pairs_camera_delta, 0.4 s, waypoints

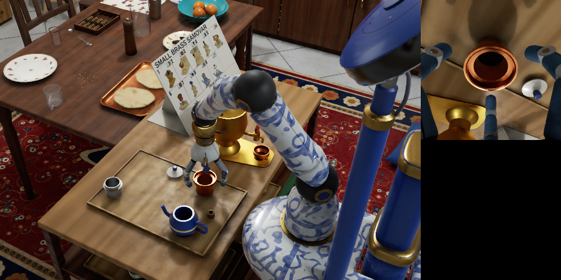R -17 114 1610, -1 76 65, -89 -30 33, 100, tips 0 -62 146, 48 28 146, -48 28 146. Base. Camera 1209, 0 -76 -65

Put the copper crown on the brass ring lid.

position x=+0 y=+4 z=+4 grip=-11 thumb thumb_x=+0 thumb_y=+5 thumb_z=+0 index index_x=-8 index_y=-4 index_z=+0 middle middle_x=+8 middle_y=-4 middle_z=+0 | base forward=+0 left=+0 turn_left=+0.0
